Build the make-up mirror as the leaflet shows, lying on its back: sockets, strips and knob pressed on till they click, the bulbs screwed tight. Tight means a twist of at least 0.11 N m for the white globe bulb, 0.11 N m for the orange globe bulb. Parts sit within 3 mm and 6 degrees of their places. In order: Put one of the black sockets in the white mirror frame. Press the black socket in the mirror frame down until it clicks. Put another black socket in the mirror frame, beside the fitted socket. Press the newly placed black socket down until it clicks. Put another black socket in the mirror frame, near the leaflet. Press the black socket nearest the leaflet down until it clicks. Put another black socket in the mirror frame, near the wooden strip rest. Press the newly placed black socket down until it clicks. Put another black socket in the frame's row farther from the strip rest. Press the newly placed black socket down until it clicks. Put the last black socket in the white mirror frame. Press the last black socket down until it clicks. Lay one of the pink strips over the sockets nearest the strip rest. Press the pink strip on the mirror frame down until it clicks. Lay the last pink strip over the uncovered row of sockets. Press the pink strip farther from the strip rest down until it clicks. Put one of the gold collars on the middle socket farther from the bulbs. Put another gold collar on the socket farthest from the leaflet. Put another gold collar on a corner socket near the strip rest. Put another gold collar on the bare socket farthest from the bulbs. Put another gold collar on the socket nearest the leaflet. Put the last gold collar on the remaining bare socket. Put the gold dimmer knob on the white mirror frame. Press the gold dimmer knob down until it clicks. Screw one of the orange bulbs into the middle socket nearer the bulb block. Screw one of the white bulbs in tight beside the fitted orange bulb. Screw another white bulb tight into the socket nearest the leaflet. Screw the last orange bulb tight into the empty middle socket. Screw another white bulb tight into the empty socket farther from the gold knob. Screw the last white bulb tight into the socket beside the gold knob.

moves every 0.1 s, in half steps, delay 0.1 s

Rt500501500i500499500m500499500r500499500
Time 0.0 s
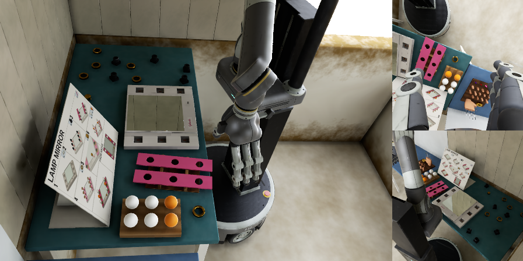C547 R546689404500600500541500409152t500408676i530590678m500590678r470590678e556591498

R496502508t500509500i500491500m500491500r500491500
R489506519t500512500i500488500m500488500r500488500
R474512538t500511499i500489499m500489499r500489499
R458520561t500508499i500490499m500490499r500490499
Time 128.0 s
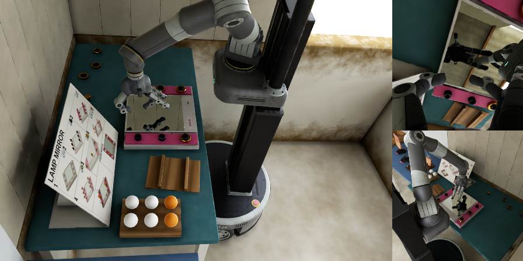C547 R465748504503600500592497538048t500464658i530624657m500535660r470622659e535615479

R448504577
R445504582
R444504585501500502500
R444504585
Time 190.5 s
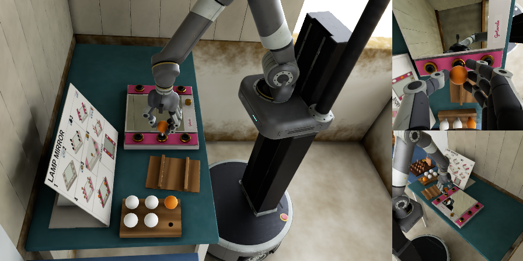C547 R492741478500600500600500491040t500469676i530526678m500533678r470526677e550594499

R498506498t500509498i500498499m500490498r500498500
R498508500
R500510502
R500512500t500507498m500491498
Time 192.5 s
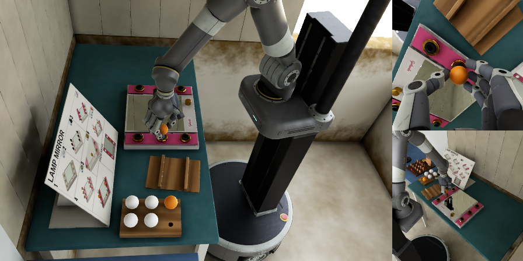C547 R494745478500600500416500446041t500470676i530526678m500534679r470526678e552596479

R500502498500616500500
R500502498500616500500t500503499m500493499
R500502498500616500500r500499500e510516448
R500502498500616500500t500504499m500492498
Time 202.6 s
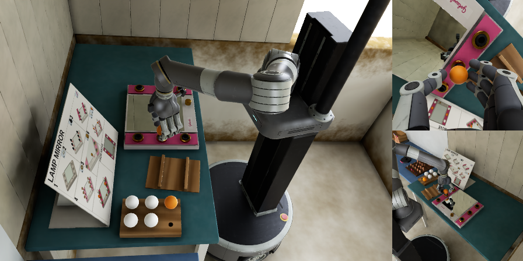C547 R493746478500600500566500425049t500463676i530534678m500535678r470534678e563639419

R498498500500388500500
R500500498500388500500
R500500496500388500500
R500498496500388500500
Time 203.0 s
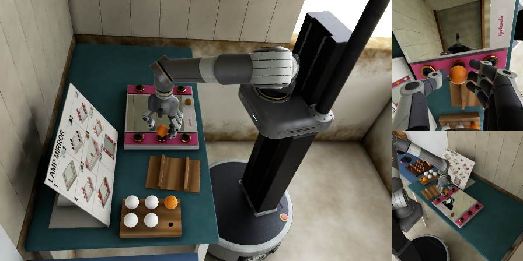C547 R493746478500600499600500498049t500463676i530534678m500535678r470534678e561626429

R502498498500388500500
R502500500500390500500
R502500498500390500500
R502500498500390500500
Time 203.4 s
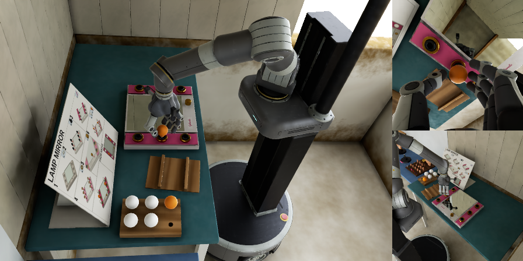C547 R493746478500600500566500575048t500463676i530534678m500535678r470534678e559613441

R502500500500388500500
R502498500500388500500
R502498502500390500500
R502500502500390500500
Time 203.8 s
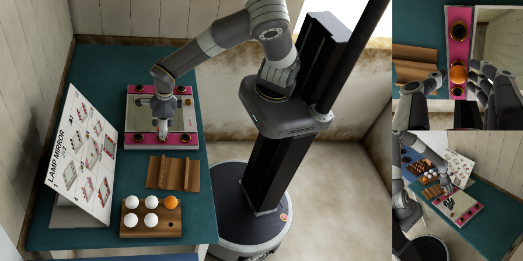C547 R493746477500600500484500599049t500463676i530534678m500535678r470534678e556605454

R502500502500390500500
R502500502500390500500e492484544
R502500502500388500500
R502500502500388498500
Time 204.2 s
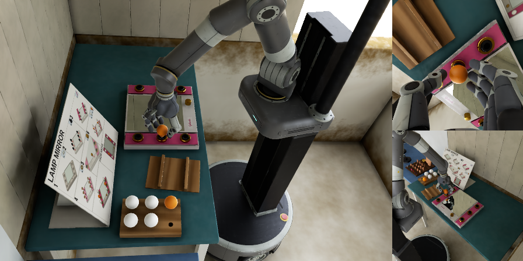C547 R494746478500600501415499552049t500463676i530534678m500535678r470534678e554600465

R500498502500390498500
R498498502500390500500
R500500502500390500500
R500500502500388498500
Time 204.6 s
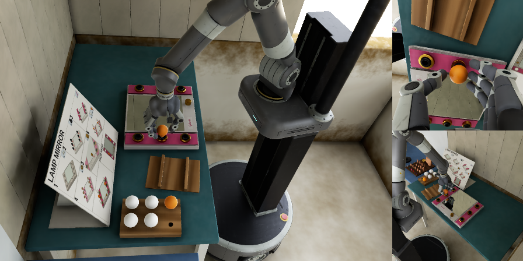C547 R494746478500600501405500469049t500463676i530534678m500535678r470534678e552597475

R498500502500388498500e491496532
R498500502498390500500
R498500502498390500500
R498500502500388500500
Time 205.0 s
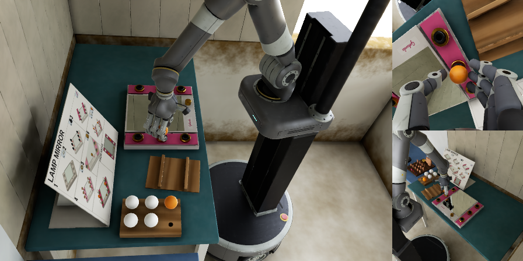C547 R493746478500600500463500407049t500463676i530534678m500535678r470534678e550596483

R498500500500388500500
R498500500500390500500
R498500500500390500500e493502524
R498500498500388500500t500506500i500495500m500494500r500495501
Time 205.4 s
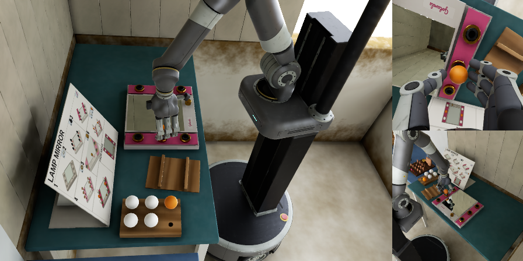C547 R493746478500600500547500412049t500463676i530534678m500535678r470534678e548596491

R500500496500388500500r500495501
R500500500500414500500i500495500m500499500r500495500
R498500502500456500500t500503499i500500499m500498499r500500499
R500500500500512500500t500507497i500498499m500495498r500498498
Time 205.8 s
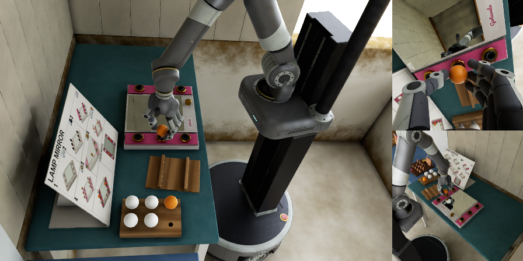C547 R493746478500600500596500471042t500468676i530530678m500533679r470530679e547596497

R502500500500572500500t500512495i500495498m500491497r500496498
R502500502500606500500t500512496m500490498r500495499
R502500502500614500500t500514496i500494499m500489498r500494499
R502500500500614500500t500513496i500496499m500488497e509498462
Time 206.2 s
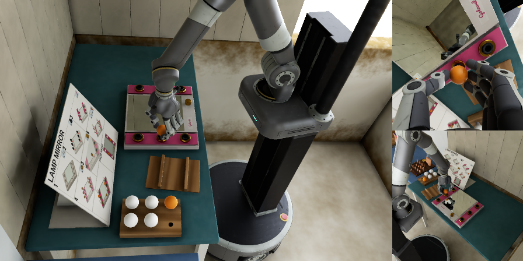C547 R493746478500600500576500435039t500471674i530526677m500533678r470527677e547596494

R502500498500616500500t500514496i500495499m500485497r500495499
R502502498500614500500t500510498i500498500m500487498r500498500
R502502498500614500500t500507499i500500501m500489498r500500501
R502502498500614500500t500504499i500503501m500490498r500503501
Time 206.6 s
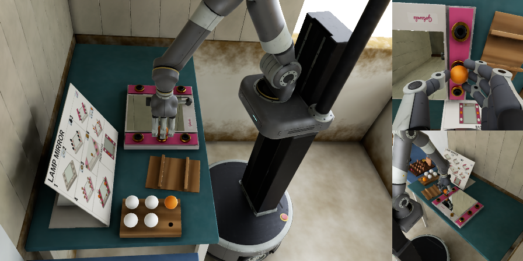C547 R493746479500600500497500400038t500473674i530521676m500534679r470522676e549596486

R502502498500614500500t500502500i500504501m500491498r500504501
R500502498500614500500t500501500i500504501m500492499r500504501
R500502498500614500500t500500501m500493499e508508456
R500502500500614500500i500503501r500503501
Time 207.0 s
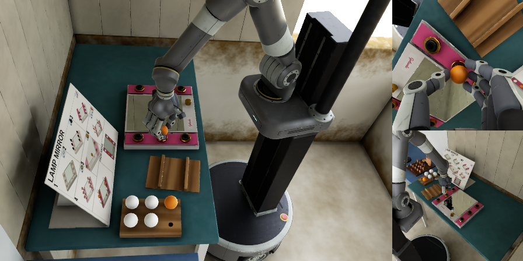C547 R494746478500600500420500440039t500472675i530525677m500534679r470525677e551596479

R500502500500614500500t500499500
R500504500500614500500m500495499
R500504500500614500500
R500502500500614500500i500501500r500501500
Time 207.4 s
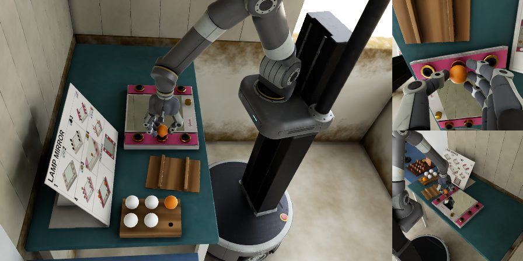C547 R493746478500600500403500524040t500470676i530527678m500533679r470528678e553599469

R500502498502614500500e512522442
R500502498500614500500t500502500m500494499
R500502498500614500500t500504499i500499499r500499499
R500502500500614500500t500505499i500498500m500493499r500498500
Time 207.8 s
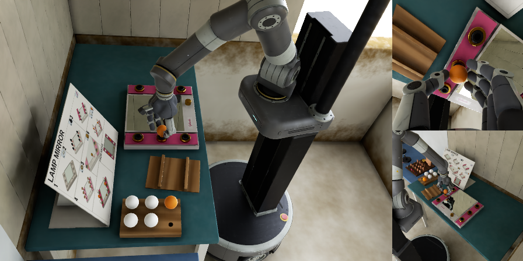C547 R493746477500600500458500591040t500469676i530528678m500533679r470528678e555603458

R498502500500614500500e512540436
R498502500500614500500i500499500m500493498r500499500
R498502500500614500500t500504499m500494499
R498502502500614500500t500502500i500501500m500495499r500501500
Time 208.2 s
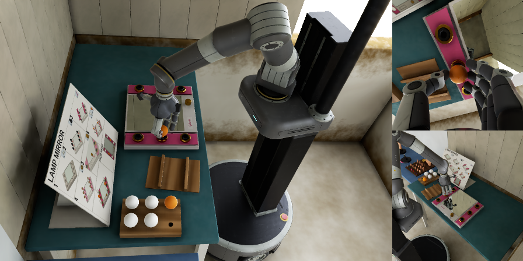C547 R493746477500600500544500590039t500470676i530526678m500532679r470527678e558611445

R500504502500614498500
R498504502500612498500t500506499i500499500m500492498r500499500
R496506502500608500500t500513496i500495499m500488497r500495499
R496508504500604500500t500521492i500491497m500484495r500491497
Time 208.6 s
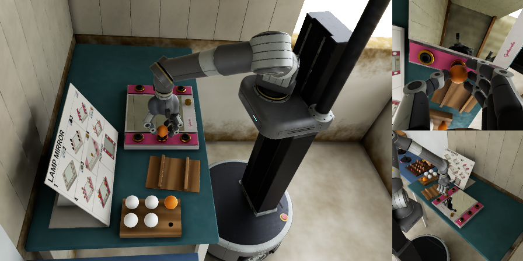C547 R492746478500600500597500523040t500470676i530527678m500533679r470527678e560622432

R496508506500598500500t500522492i500491497m500481495r500491497
R498508506500590500500i500492498m500479495r500492498
R502508506500578498500m500476494
R506508506500564498500m500472492
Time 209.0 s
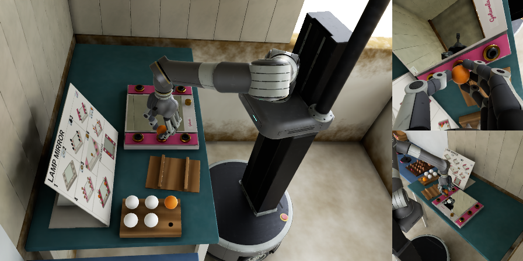C547 R491747478499600500587501451037t500476674i530517675m500537679r470518675e561635423

R506508504500552498500t500515495
R504506502500536498500t500513496i500502501m500478495r500501500
Rt500512496i500504501m500479495
R504506500t500511497i500506502r500503501
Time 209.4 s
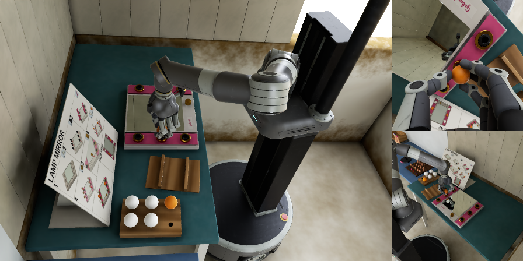C547 R492747479499600500562501421037t500477674i530513674m500537679r470515675e562642419

Rt500510497m500477494
Rt500509498m500474493
Rt500505499i500499500m500487497r500501500
R504504498t500501500i500497499m500501500r500499499
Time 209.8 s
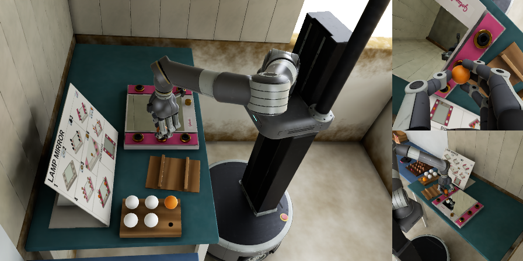C547 R492747479499600500561501420038t500476674i530518676m500537679r470518676e562642419

R506504496t500499500i500499499m500502500r500500499
R506504496t500498499i500501499m500503500r500502500
R506496496t500497500i500503500m500504500r500504501
R506484498t500493500i500512501m500506499r500512501
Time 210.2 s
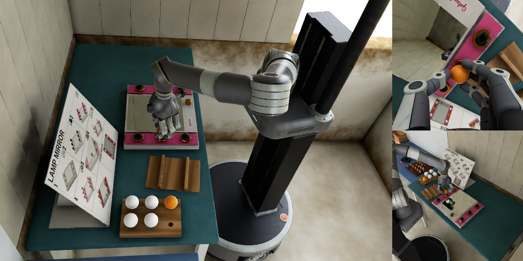C547 R492747479499600500560501420043t500473675i530517675m500538680r470518675e563642418

R502470490500486498500t500491500i500514502m500502499r500513502
R493460472500464500500t500492501i500513503m500498499r500512502
R488466450500440500500t500495501i500508502m500494499
R486484436500422498500t500498501i500505501m500493500r500504501
